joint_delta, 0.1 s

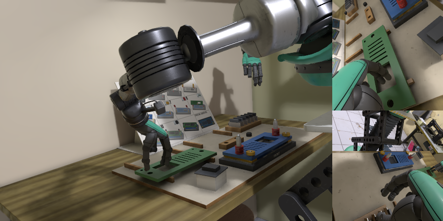R joints 92 43 -91 34 116 -115 -134, 502 -412 1011, 0 -1 -100, -65 76 0, 30, tips 15 25 124, 24 69 125, 6 69 125, -10 41 66, -21 39 60. L joints 63 66 -78 97 102 -59 -61, 437 257 866, -1 14 -99, -12 98 14, 60, tips 15 -9 124, 24 -84 126, 6 -85 125, -10 -40 66, -21 -39 59. Torso joints 307. Base. Camera -220 815 1178, 72 -67 -18, -69 -72 -9

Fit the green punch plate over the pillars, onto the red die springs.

R500500500500500500500501t500500500m500500500r500500500l500500500 L488489497483497512489501t500500500i500500500m500499500r500500500l500500500 B500500500
